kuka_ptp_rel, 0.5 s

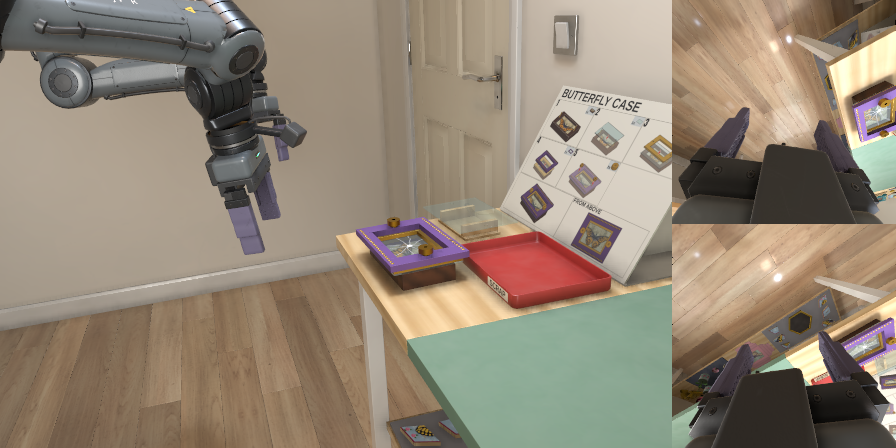R joints 21 52 -46 105 -69 -40 -42, 387 -280 185, 15 6 -99, 36 92 11, 94. L joints 5 -7 -10 93 47 -98 15, 442 152 184, 1 -21 -98, 77 -63 14, 94. Torso joints 727. Base. Camera 327 -1086 474, 19 92 -35, 97 -24 -9

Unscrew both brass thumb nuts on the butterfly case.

R: PTP_REL {A1 -0.23, A2 -0.01, A3 -0.09, A4 0.20, A5 0.12, A6 -0.10, A7 0.12}
L: PTP_REL {A1 -0.32, A2 0.18, A3 -0.04, A4 0.30, A5 0.04, A6 -0.11, A7 -0.03}
SET_base({forward 75.4, left -69.5, turn_left 0.47})
